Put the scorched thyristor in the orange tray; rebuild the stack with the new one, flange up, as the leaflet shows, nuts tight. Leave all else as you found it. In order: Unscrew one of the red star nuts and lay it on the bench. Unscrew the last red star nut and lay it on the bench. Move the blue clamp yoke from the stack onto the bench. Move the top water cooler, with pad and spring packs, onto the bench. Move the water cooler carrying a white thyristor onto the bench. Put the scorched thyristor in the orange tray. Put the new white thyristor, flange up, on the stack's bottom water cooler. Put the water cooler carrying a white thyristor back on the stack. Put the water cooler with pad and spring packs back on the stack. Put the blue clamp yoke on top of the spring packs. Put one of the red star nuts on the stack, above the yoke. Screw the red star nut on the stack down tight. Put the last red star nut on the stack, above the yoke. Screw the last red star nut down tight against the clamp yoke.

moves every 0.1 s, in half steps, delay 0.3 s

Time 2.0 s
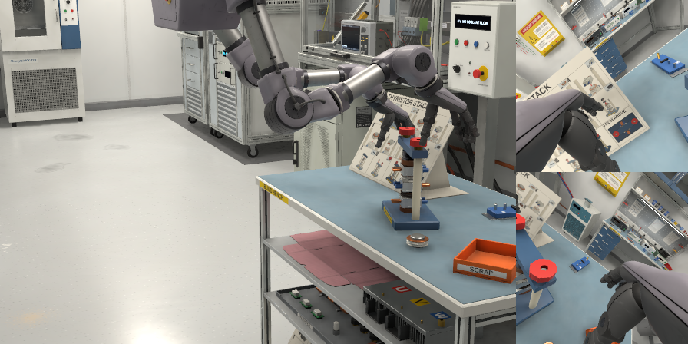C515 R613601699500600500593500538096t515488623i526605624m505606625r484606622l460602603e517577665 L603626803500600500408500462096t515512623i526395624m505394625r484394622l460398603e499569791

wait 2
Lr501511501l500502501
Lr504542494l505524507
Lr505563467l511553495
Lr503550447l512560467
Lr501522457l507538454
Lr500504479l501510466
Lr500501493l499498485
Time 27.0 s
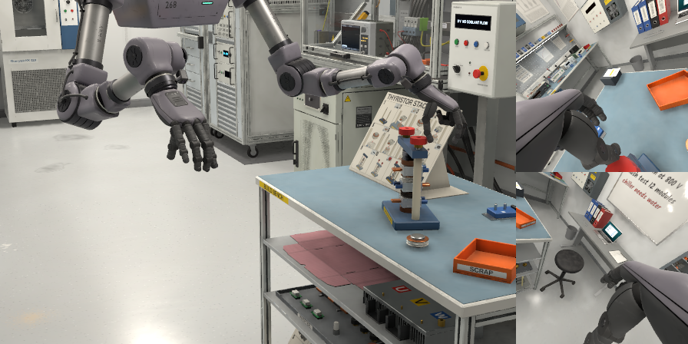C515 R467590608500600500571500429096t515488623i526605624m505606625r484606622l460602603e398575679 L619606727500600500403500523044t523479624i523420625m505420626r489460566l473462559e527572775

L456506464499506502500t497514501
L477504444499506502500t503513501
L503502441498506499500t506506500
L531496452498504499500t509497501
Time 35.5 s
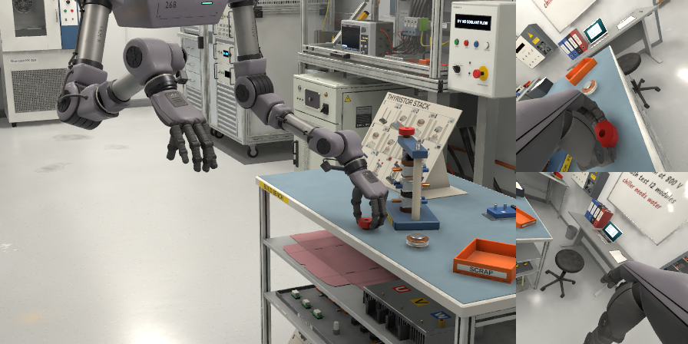C515 R466590608500600500571500429096t515488623i526605624m505606625r484606622l460602603e398575679 L572663726500600500437500578037t515482624i523429626m505431625r488457556l472460551e497583788

Lt500507500i501491500m500490500r500501503l500501502
Lm500490500r500501505l500501504
L500500500t500503500r500501505l500501504
Lt500499500r500501506l500501505
Lr500501505l500501504
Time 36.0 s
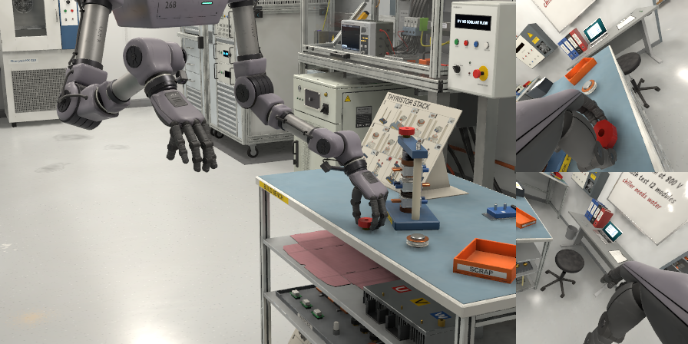C515 R466590608500600500571500429096t515488623i526605624m505606625r484606622l460602603e398575679 L572664727500600500437500577045t515485624i523425626m505426626r488458556l472460551e497583788

L500498500t500499500i500499500m500499500r500501504l500501504
L500488500
L499472502
L500450506r500500501
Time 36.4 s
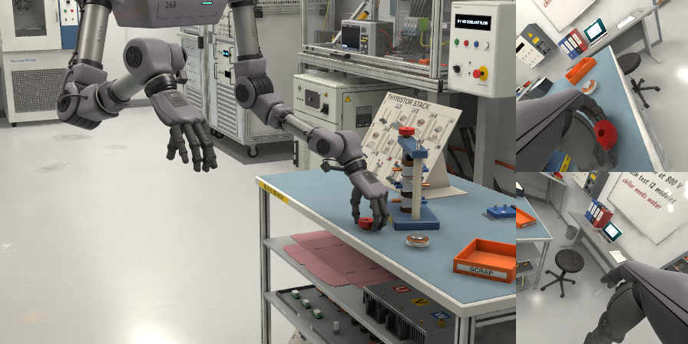C515 R466590608500600500571500429096t515488623i526605624m505606625r484606622l460602603e398575679 L572664727500600500437500577053t515487624i523420626m505419626r489459564l473462557e497583788

L501428511
L501414521
L501406529502502501500
L501406535
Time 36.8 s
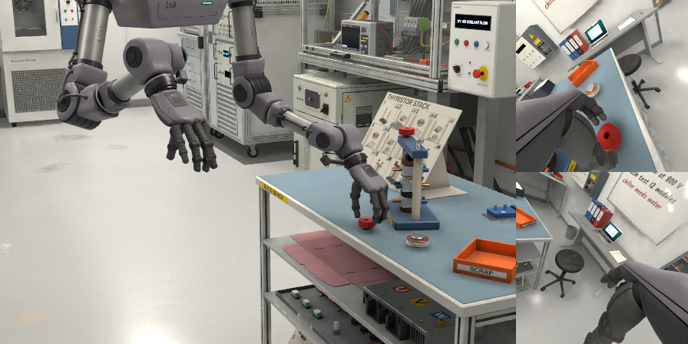C515 R466590608500600500571500429096t515488623i526605624m505606625r484606622l460602603e398575679 L572655727500600500437500577053t515487624i524419626m505419626r489460566l473462559e494584792

L504406538500502500500
L510404542
L517408546499504502500
L531416549
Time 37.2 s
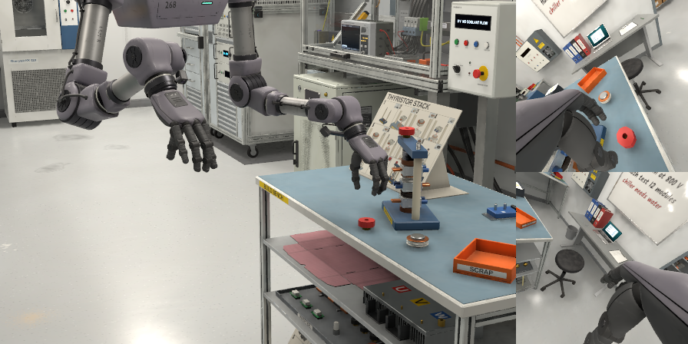C515 R466590608500600500571500429096t515488623i526605624m505606625r484606622l460602603e398575679 L572636734500600500437500578053t515487624i524419626m505419626r489460566l473462559e493583802

L542424552501504502500
L556432556500506500500
L564444556500506500500
L572454558499504502500
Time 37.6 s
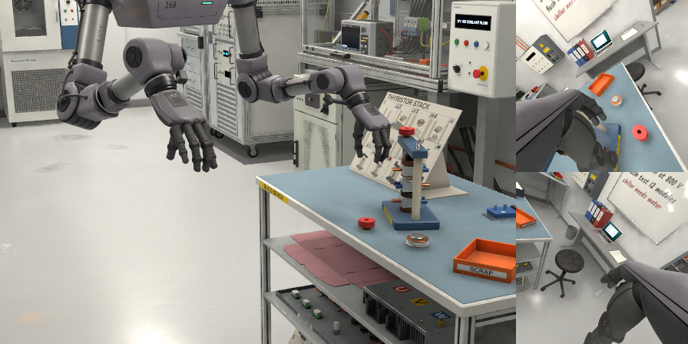C515 R466590608500600500571500429096t515488623i526605624m505606625r484606622l460602603e398575679 L576617744500600500439500579053t515487624i524419626m505419626r489460566l473462559e505579819

L578462558499504502500
L575468555500506500500
L563472545
L545480533500502500500
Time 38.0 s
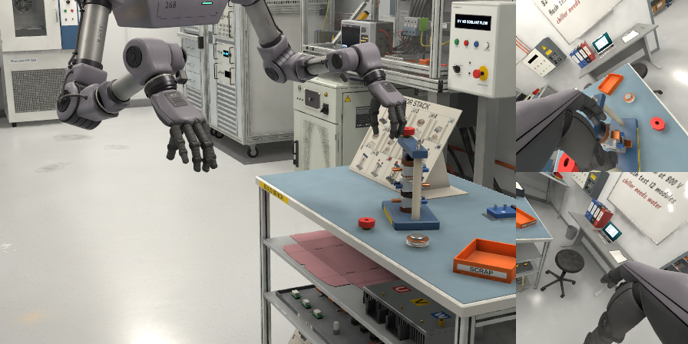C515 R466590608500600500571500429096t515488623i526605624m505606625r484606622l460602603e398575679 L588606754500600500442500581053t515487624i524419626m505419626r489460566l473462559e521567834

L530488520500502500500
L514496510
hold
L500500500
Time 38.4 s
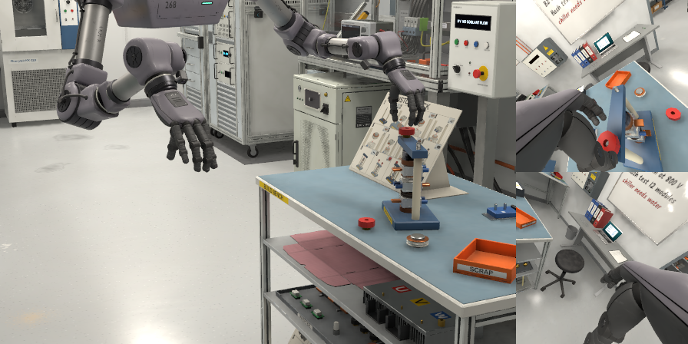C515 R466590608500600500571500429096t515488623i526605624m505606625r484606622l460602603e398575679 L603600765500600500445500583053t515487624i524419626m505419626r489460566l473462559e536548846

hold
hold
hold
L500508500
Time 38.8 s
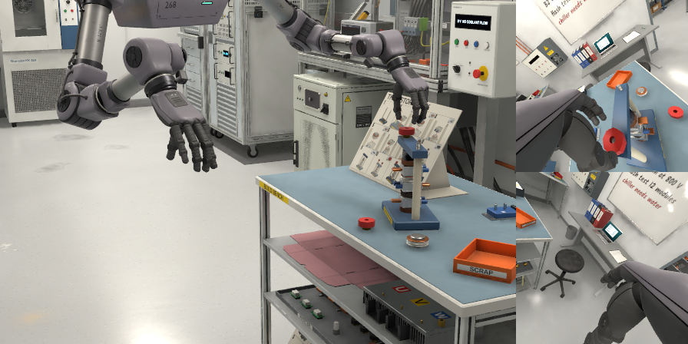C515 R466590608500600500571500429096t515488623i526605624m505606625r484606622l460602603e398575679 L604599765500600500445500583053t515487624i524419626m505419626r489460566l473462559e536547846

L499518502
L498530501
L498538499
L499534498
L500524500t500498500i500502500m500502500
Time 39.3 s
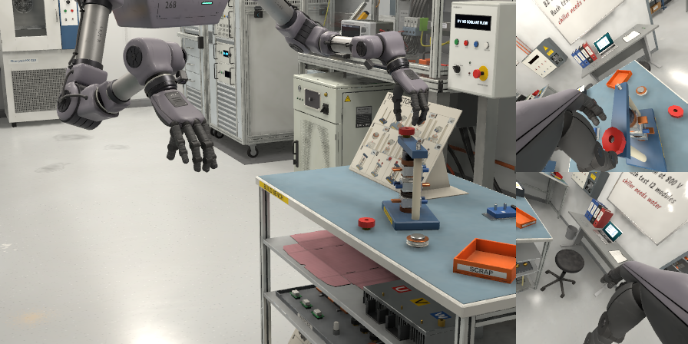C515 R466590608500600500571500429096t515488623i526605624m505606625r484606622l460602603e398575679 L604602765500600500445500584053t515487624i524419626m505419626r489460566l473462559e535550845

Lt500495500i500505500m500505500
L500504500t500495500m500505500
Lt500495500i500505500m500505500
Lt500496500i499506500m500505500
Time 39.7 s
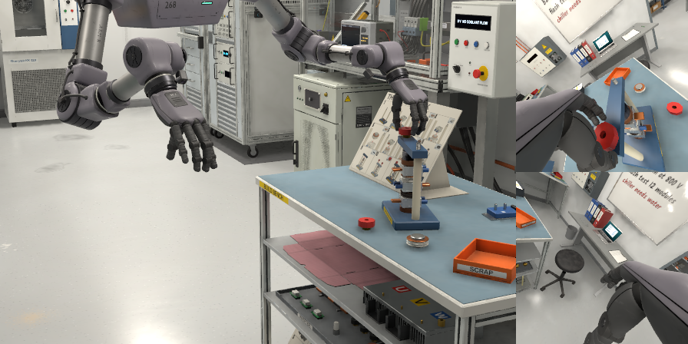C515 R466590608500600500571500429096t515488623i526605624m505606625r484606622l460602603e398575679 L603608765500600500445500584052t515486624i523420626m505420626r489460566l473462559e532555842

Lt500496500i499506500m500506500
Lt500496500i499506500m500506500
Lt500501500i500503500m500506500
Lt501493499i500505499m500503499
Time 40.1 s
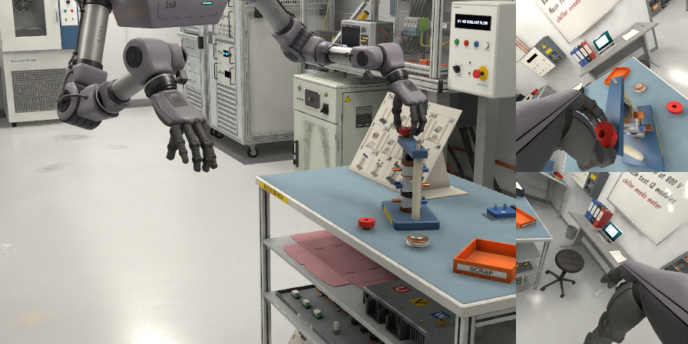C515 R466590608500600500571500429096t515488623i526605624m505606625r484606622l460602603e398575679 L603609765500600500445500584041t515481624i523426626m505425626r489460566l473462559e532555842

Lt502479495i499510497m500509496r500500497l500500498
L499500502t503466489i499516495m500514493
Lt503465488i499518494m500516493r500500497l500500497
L500498500500498500500t504465488i498519494m500517494r500500497
L500498500500482500500l500500498
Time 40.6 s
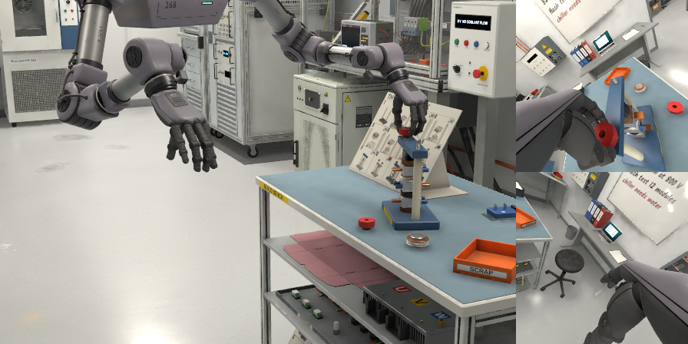C515 R466590608500600500571500429096t515488623i526605624m505606625r484606622l460602603e398575679 L604608765500600500445500584035t515480624i523430626m505430626r489460566l473462559e532555842

L500498500500462500500r500500497l500500498
L502500501500438500500r500500497l500500498
L502500501500422500500
L500498500501414498500r500499497l500499498
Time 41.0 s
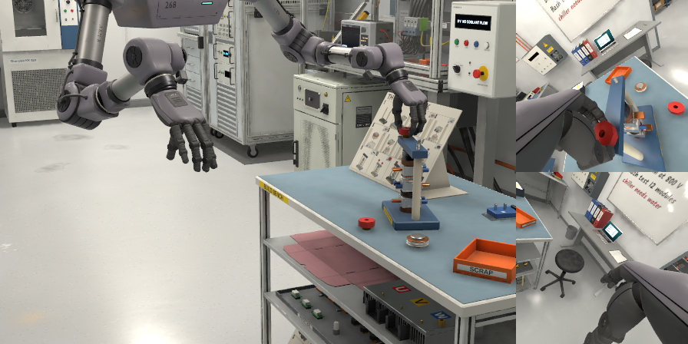C515 R466590608500600500571500429096t515488623i526605624m505606625r484606622l460602603e398575679 L603609765500600500437500578033t514478624i523430625m505430625r489460561l473462556e529558841

L500498500501414498500
L502498501501420498500
L502498501502428501500m500517493r500499499l500499498
L501498498502444501500
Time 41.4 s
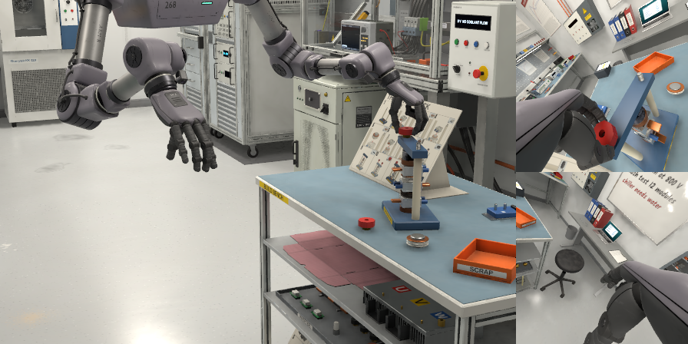C515 R466590608500600500571500429096t515488623i526605624m505606625r484606622l460602603e398575679 L604608765500600499405500532033t514478624i523430625m505430625r488459557l473462553e520571827

L501498498502460501500
L500498500502478501500
hold
hold
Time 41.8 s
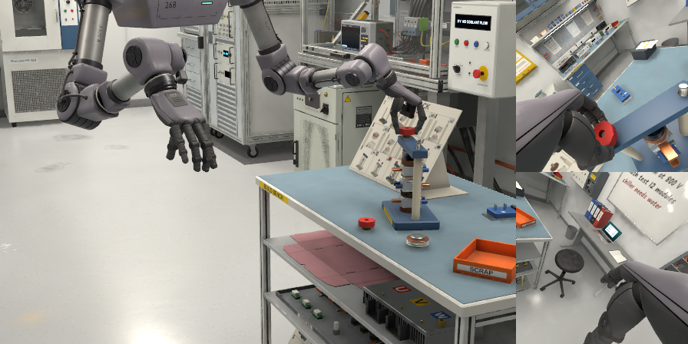C515 R466590608500600500571500429096t515488623i526605624m505606625r484606622l460602603e398575679 L604608765500600499401500485033t514478624i523430625m505430625r488458556l472461551e517577812

Lt505473492i499515496m500513495r500499500l500499500
Lt501491498i500505499m500505499r500499500
Lt499500500i500499500m500499500r500501500l500501500
Lt499501500r500501500l500501500
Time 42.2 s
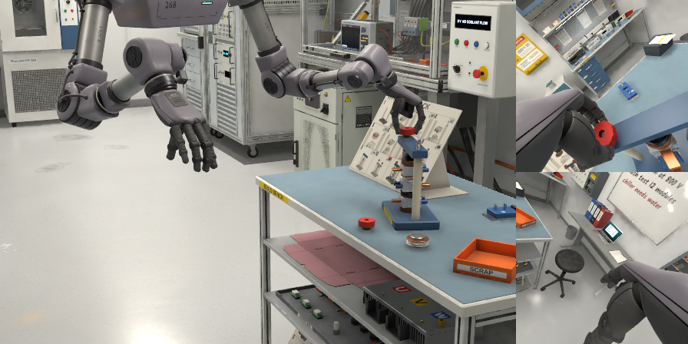C515 R466590608500600500571500429096t515488623i526605624m505606625r484606622l460602603e398575679 L604608765500600500402500479033t514478624i523430625m505430625r488458556l472460551e517578810

Li500499500
Lt500500499m500500499
Lt500502500i500498500m500498500
Lt501506500i501493500m500493500r500501503l500501502
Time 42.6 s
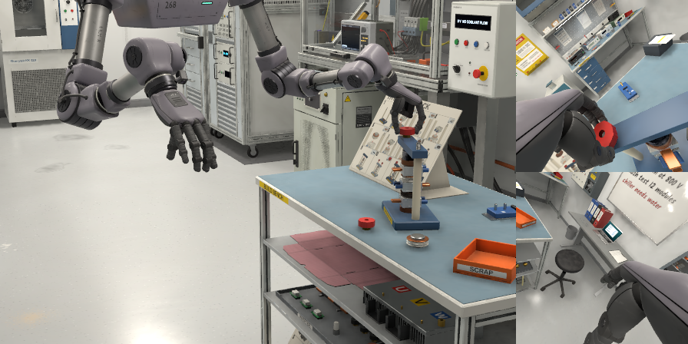C515 R466590608500600500571500429096t515488623i526605624m505606625r484606622l460602603e398575679 L604608765500600500402500479038t513481624i523428626m505428626r488458556l472461551e517578810

Lt501508501i501491500m500490500r500501505l500501504
Lt501505500i501494500m500493500r500502506l501502505
Lt501502500m500498500r500501506l500501505
Lr500500505l500500504
L505502497t501499500r500500503l500500503
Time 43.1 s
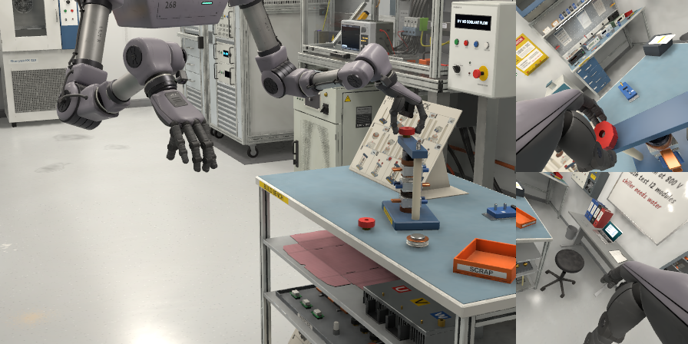C515 R466590608500600500571500429096t515488623i526605624m505606625r484606622l460602603e398575679 L604608765500600500402500479053t514487624i523420626m505419625r489460561l473462555e517578810

L528502487500502500500l500500502
L554500477500504500500
L562498485501506498500
L554498506501506498500
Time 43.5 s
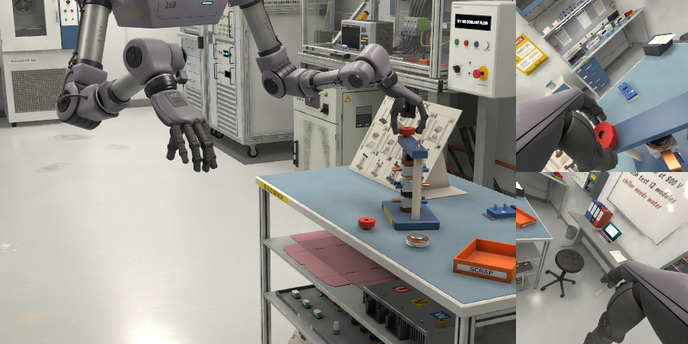C515 R466590608500600500571500429096t515488623i526605624m505606625r484606622l460602603e398575679 L605609765500600500402500479052t515487624i524420626m505420626r489460566l473463559e517578810

L539498533501506498500t498492500
L520498549501506498500t496491500
L490502553502508501500t493495500
L466504545t492501500
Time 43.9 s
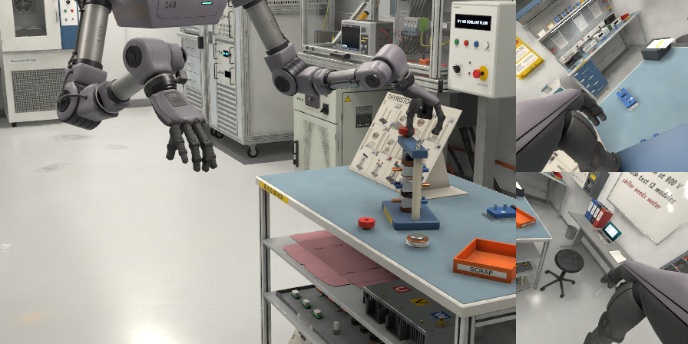C515 R466590608500600500571500429096t515488623i526605624m505606625r484606622l460602603e398575679 L617608763500600499401500483053t521488624i524420626m505420626r489460566l473463559e526574806

L452504518500506500500t494506500
L448504493498508499500t497509500
L459504467499508502500t500511501
L480504449499506502500t503510501
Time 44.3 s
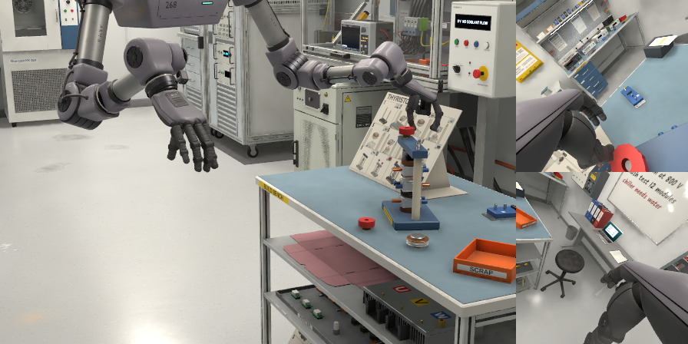C515 R467590609500600500571500430096t515488623i526605624m505606625r484606622l460602603e398575679 L613608772500600500401501487043t512477624i524420626m505420626r489460566l473463559e524572819

L506500444498506499500t506507501
L527498451t509500501
L526496472501502498500t509493501
Lt506488500
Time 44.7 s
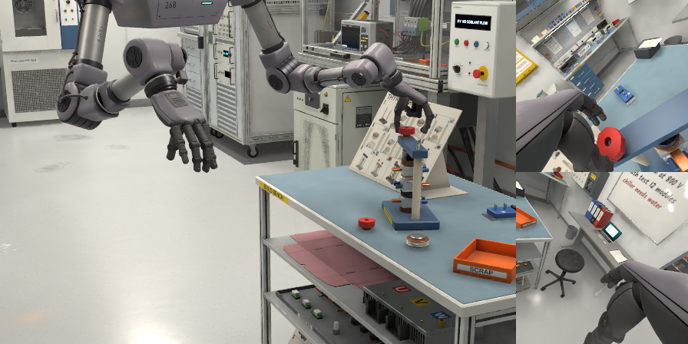C515 R466590608500600500571500429096t515488623i526605624m505606625r484606622l460602603e398575679 L608608766499600500400499492059t507494624i524420626m505420626r489460566l473463559e520575815

Lt504487500
Lt501488499
Lt500489499
L513500505500502500500t498491499
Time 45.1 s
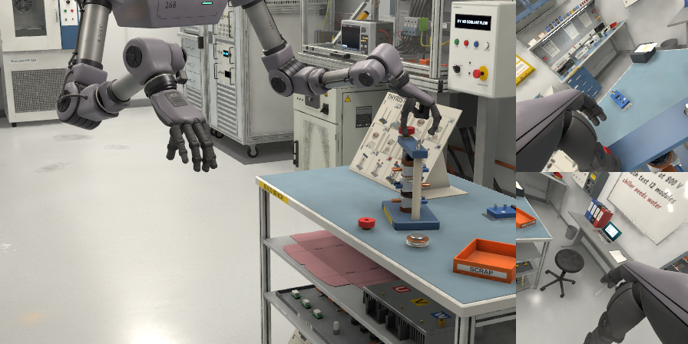C515 R466590608500600500571500429096t515488623i526605624m505606625r484606622l460602603e398575679 L611608760500600500400500494058t518492624i524420626m505420626r489460566l473463559e522576807

L534498513500504500500
L539498527500506500500t496494500
L526498542500506500500t495496500
L501502550500506500500t494500500
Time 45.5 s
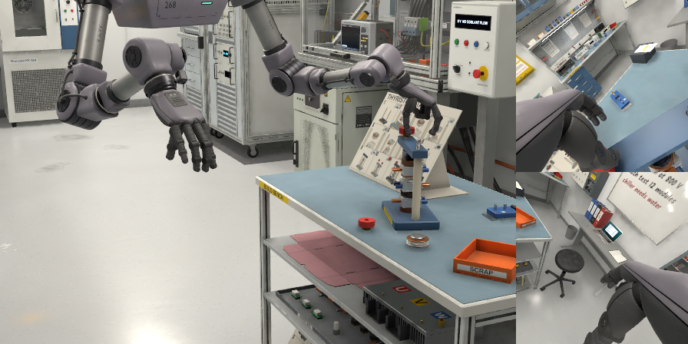C515 R466590608500600500571500429096t515488623i526605624m505606625r484606622l460602603e398575679 L613608761500600500400500495051t519485624i524420626m505420626r489460566l473463559e523576807

L476502545500506500500t494504501
L458502524500506500500t496507501
L449502499500506500500t498510501
L455504474500506500500t500511501
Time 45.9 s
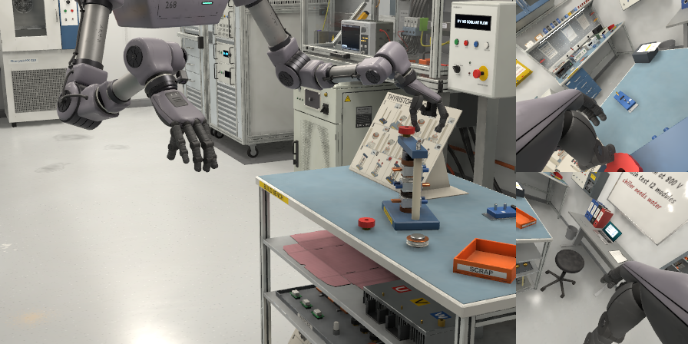C515 R467590608500600500571500429096t515488623i526605624m505606625r484606622l460602603e398575679 L617608769500600500400500498043t515478623i524420626m505420626r489460566l473463559e527572815

L473504454500506500500t503511501
L498500444498506501500t506507501
L524498448498504499500t509500500
L543496470500504500500t509494500
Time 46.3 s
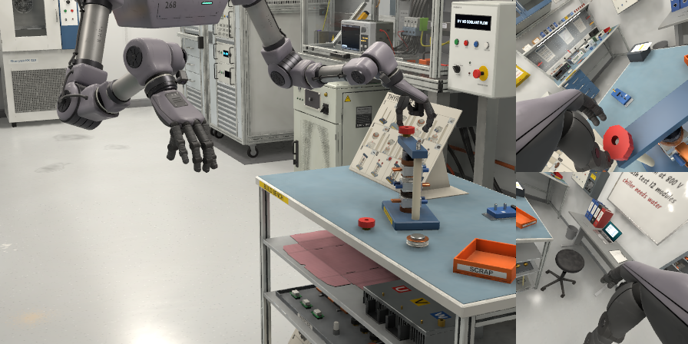C515 R466590609500600500571500429096t515488623i526605624m505606625r484606622l460602603e398575679 L608608768500600501400500503053t507487624i524420626m505420626r489460566l473463559e522572822

L550496497501506498500t506488500
L545496524501506498500t502486500
L527496546501506498500t498486500
L500500556500506500500t493492500
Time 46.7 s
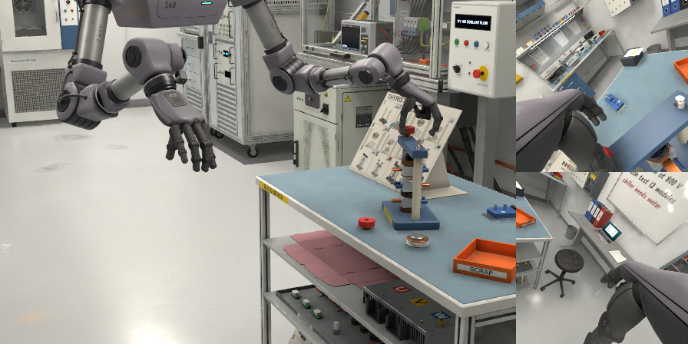C515 R466590608500600500571500429096t515488623i526605624m505606625r484606622l460602603e398575679 L613608760499600500400499507063t519498624i524420626m505420626r489460566l473463559e523575811

L471504548500508500500t491499500
L453506523500508500500t492505501
L446504494499506502500t495510501
L457504468499506502500t498512501
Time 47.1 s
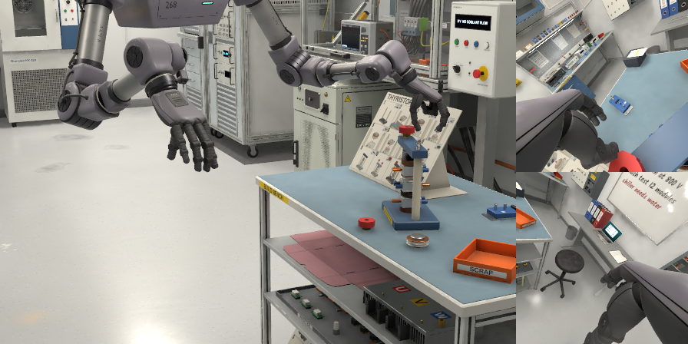C515 R467590608500600500571500429096t515488623i526605624m505606625r484606622l460602603e398575679 L616607769501600500401501512041t518475623i524420626m505420626r489460566l473463559e527569823

L474502448500506500500t503512501
L501500440498506499500t506507501
L526498449498506499500t510499501
L546496475t509492501
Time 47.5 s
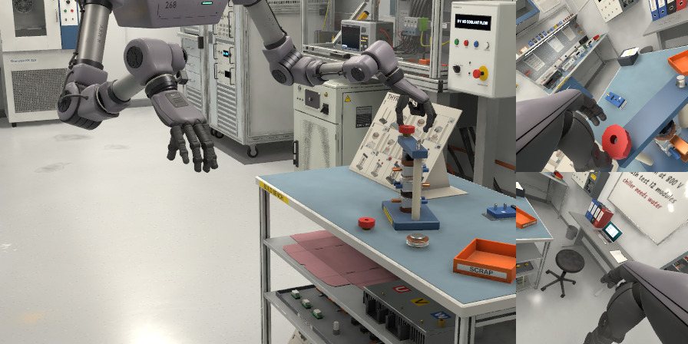C515 R466590609500600500571500429096t515488623i526605624m505606625r484606622l460602603e398575679 L608607766500600501401500516057t506492624i524420626m505420626r489460566l473463559e522572822

L551496503500504500500t505486501
L542498530501506498500t500484500
L524498552501508498500t498486500
L494502556502508501500t492494499
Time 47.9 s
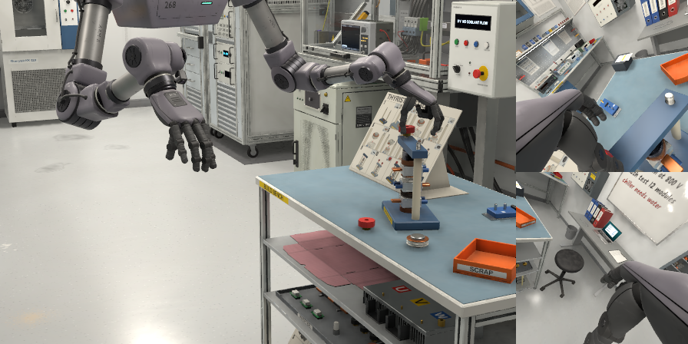C515 R466590608500600500571500429096t515488623i526605624m505606625r484606622l460602603e398575679 L613607758500600500402500519064t520498624i524420626m505420626r489460566l473463559e524574813

L466504543502506501500t493502500
L452506516500506500500t492507500
L447506488500508500500t495512501
L458504464498506501500t499514501
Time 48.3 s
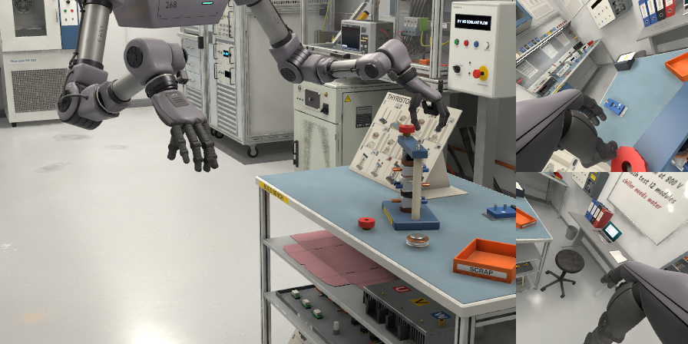C515 R467590608500600500571500429096t515488623i526605624m505606625r484606622l460602603e398575679 L615606768500600500403500524039t517474623i524420626m505420626r489460566l473463559e528568826

L477504444498506501500t504513501
L505500441498506499500t507506501
L531498452498506499500t510497501
L549496478t509491501
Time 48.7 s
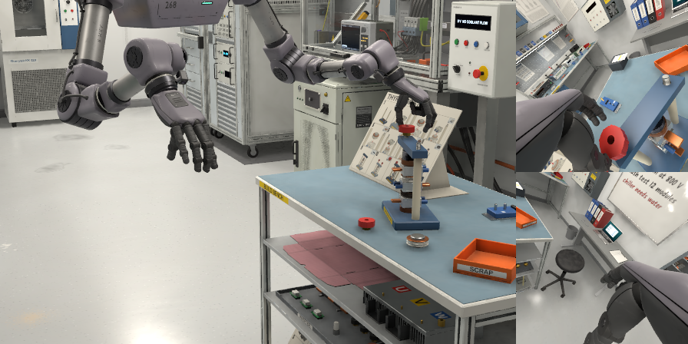C515 R466590609500600500571500429096t515488623i526605624m505606625r484606622l460602603e398575679 L608607766500600500404500528055t506490623i524420626m505420626r489460566l473463559e524569827

L552496507501504498500t504487501
L538500537501506498500t499489500
L514504555502508501500t497493500
L486504552500508500500t495499500
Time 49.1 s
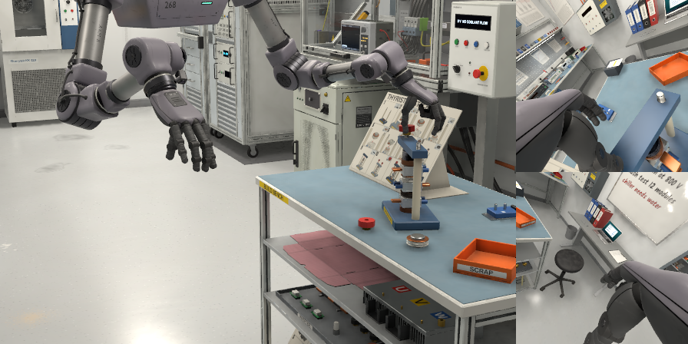C515 R466590608500600500571500429096t515488623i526605624m505606625r484606622l460602603e398575679 L615606758500600499405500532055t522490625i524420626m505420626r489460566l473463559e528571815

L462504534500506500500t494504500
L444506510500504500500t496507500
L433506487t498507500
L442506478t502506500
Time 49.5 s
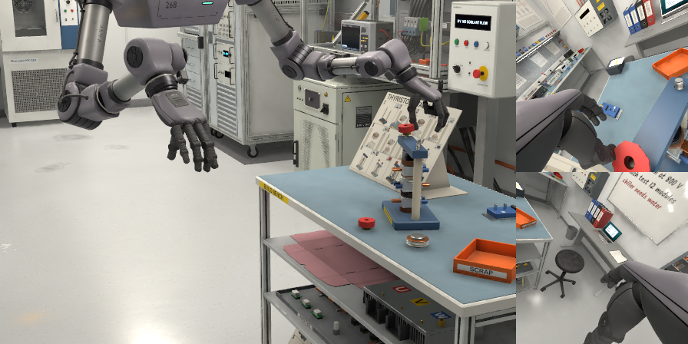C515 R467590609500600500571500430096t515488623i526605624m505606625r484606622l460602603e398575679 L614607768500600500407500537045t515480624i524420626m505420626r489460566l473463559e529566829

L470504488t503502500
Lt502501500
Lt501499501
L501500498t501495501i500504500m500504500
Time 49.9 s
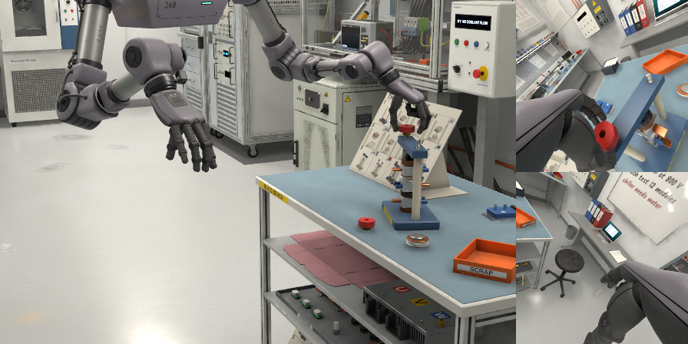C515 R466590608500600500571500429096t515488623i526605624m505606625r484606622l460602603e398575679 L604608765500600500407500537053t513487624i524420626m505420626r489460566l473463559e523568831

Lt500495500i500505500m500505500
Lt500495500i500505500m500505500
Lt500495500i499505500m500505500
Lt500496500i499506500m500505500
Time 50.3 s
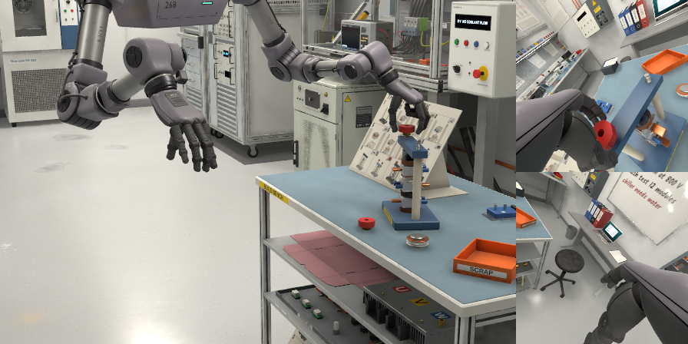C515 R466590608500600500571500429096t515488623i526605624m505606625r484606622l460602603e398575679 L604608765500600500407500537047t515484625i523423626m505423626r489460566l473463559e522568831

Lt500495500i499506500m500505500
Lt500500499i499506500m500506500
Lt500496499i500503499m500502499
Lt501487497i500505498m500504498r500500498l500500498
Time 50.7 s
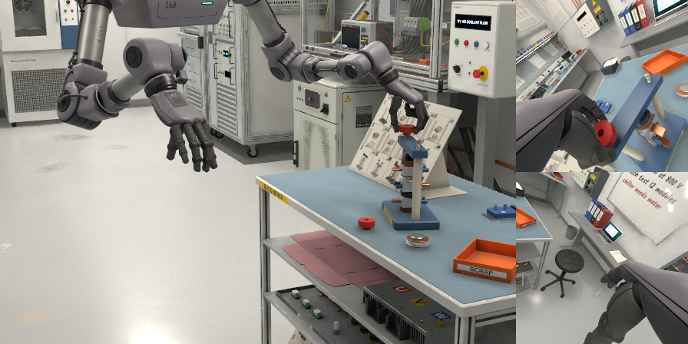C515 R466590608500600500571500429096t515488623i526605624m505606625r484606622l460602603e398575679 L604608765500600500407500537037t515481625i523429626m505429626r489460566l473463559e522568831

Lt502479496i499508498m500507497r500500497
Lt502478495i499510498m500508497r500500497l500500497
Lm500509497r500500497
Li499511497r500500497l500500498
Ll500500498
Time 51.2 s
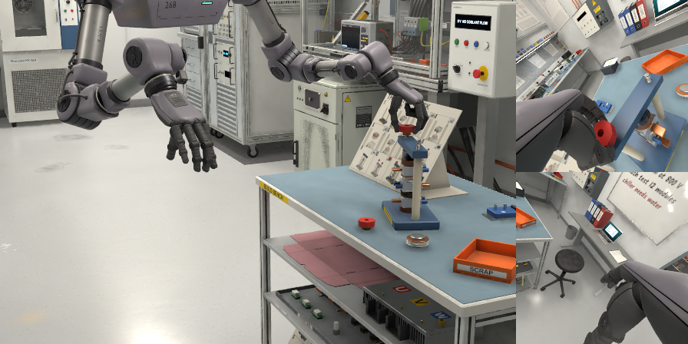C515 R466590608500600500571500429096t515488623i526605624m505606625r484606622l460602603e398575679 L604608765500600500407500537034t515479624i523430625m505430625r489460563l473463558e522568831

Lr500499497l500500498
L500498500
L500494500500496500500r500499497l500499498
L500492500500494500500
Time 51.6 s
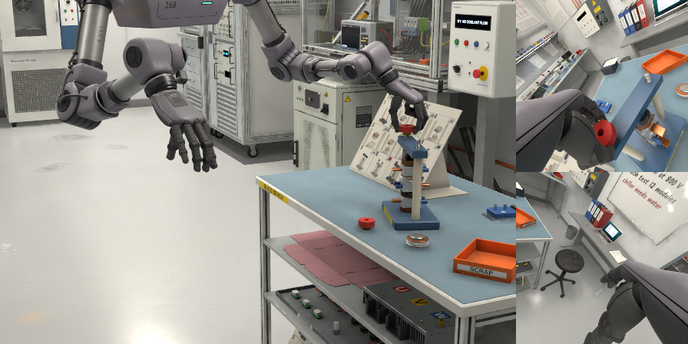C515 R466590608500600500571500429096t515488623i526605624m505606625r484606622l460602603e398575679 L604608765500600500407500537034t515479624i523430625m505430625r489460560l473463555e522568831

L500492500500494500500
L500492500500492500500r500499499l500499498
L500492500500492500500
L500492500500494500500
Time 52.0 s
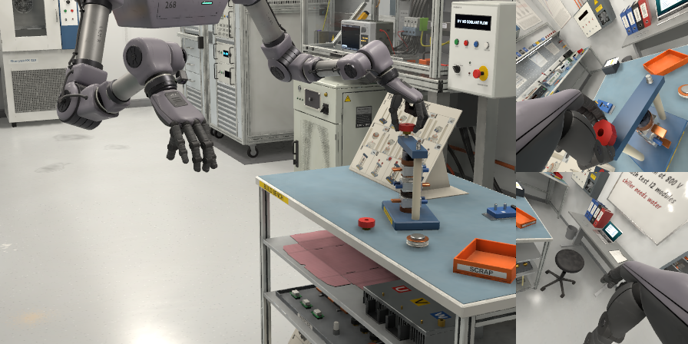C515 R466590608500600500571500429096t515488623i526605624m505606625r484606622l460602603e398575679 L604607765500600500406500535034t515479624i523430625m505430625r488459557l473462553e522568830

L500492500500494500500
L500492500
L500496500500498500500
L500500500
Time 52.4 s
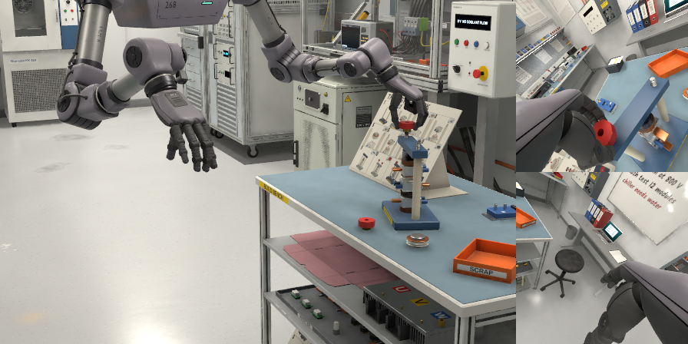C515 R466590608500600500571500429096t515488623i526605624m505606625r484606622l460602603e398575679 L604605765500600500405500530034t515479624i523430625m505430625r488458556l472461551e522569829

hold
hold
L501488504
L501478511
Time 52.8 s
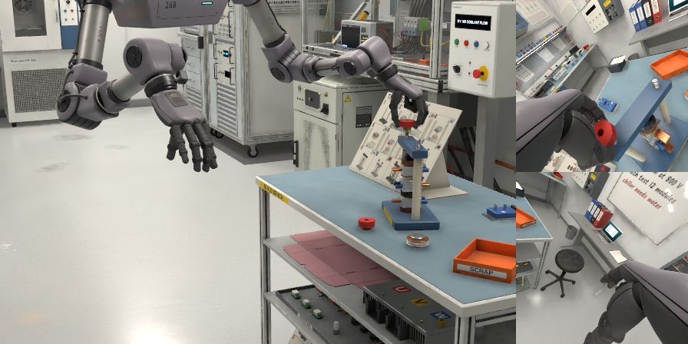C515 R466590608500600500571500429096t515488623i526605624m505606625r484606622l460602603e398575679 L604604765500600500404500528034t515479624i523430625m505430625r488458556l472461551e522569829

L503484530500498500500
L503498550500494500500
L498520572500492500500
L491542582500492500500
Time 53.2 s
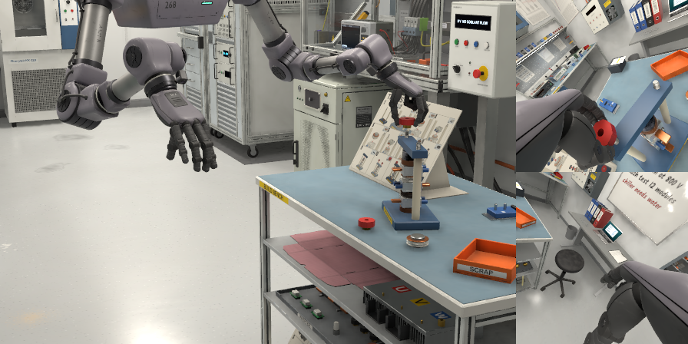C515 R466590608500600500571500429096t515488623i526605624m505606625r484606622l460602603e398575679 L604601767500600500404500528034t515479624i523430625m505430625r488458556l472461551e524565834

L477560581499492502500
L469570572499492502500
L461574562500494500500
L456578557500494500500
